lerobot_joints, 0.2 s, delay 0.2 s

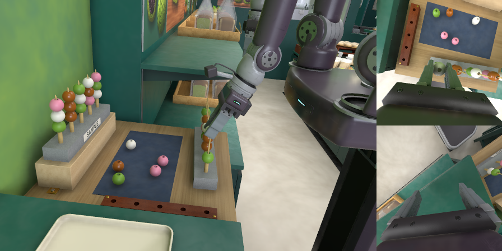R joints 54 -2 20 125 0 37 -29, 218 -404 259, 0 0 -100, 43 90 0, 94. L joints -31 6 48 119 -134 20 -13, 359 71 135, 44 3 -90, 5 -100 0, 30. Torso joints 784. Base. Camera 393 740 450, 3 -91 -42, -99 -8 9
{"right_j1.pos": 53.9, "right_j2.pos": -2.3, "right_j3.pos": 19.7, "right_j4.pos": 125.3, "right_j5.pos": 0.4, "right_j6.pos": 37.2, "right_j7.pos": -28.5, "right_grip.pos": 100, "left_j1.pos": -31.3, "left_j2.pos": 6.5, "left_j3.pos": 47.6, "left_j4.pos": 118.6, "left_j5.pos": -134.2, "left_j6.pos": 20.3, "left_j7.pos": -12.6, "left_grip.pos": 32, "t1.pos": 784.3, "forward.pos": 0.0, "left.pos": 0.0, "turn_left.pos": 0.0}

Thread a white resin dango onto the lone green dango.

{"right_j1.pos": 53.9, "right_j2.pos": -1.5, "right_j3.pos": 18.0, "right_j4.pos": 126.2, "right_j5.pos": 0.4, "right_j6.pos": 37.2, "right_j7.pos": -28.6, "right_grip.pos": 100, "left_j1.pos": -31.4, "left_j2.pos": 12.7, "left_j3.pos": 55.2, "left_j4.pos": 111.1, "left_j5.pos": -144.4, "left_j6.pos": 25.1, "left_j7.pos": -1.6, "left_grip.pos": 0, "t1.pos": 783.0, "forward.pos": 0.0, "left.pos": 0.0, "turn_left.pos": 0.0}
